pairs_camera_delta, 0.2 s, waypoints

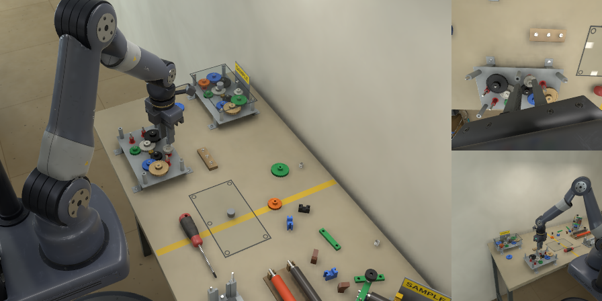R -170 -40 1462, 0 72 69, 71 48 -51, 24. Base. Camera 1907, -1 -72 -70

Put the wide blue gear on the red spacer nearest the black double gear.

position x=+1 y=-41 z=+20 rotation rx=+0.0 ry=+2.5 rz=+2.3 grip=+4 | base forward=+0 left=+0 turn_left=+0.0
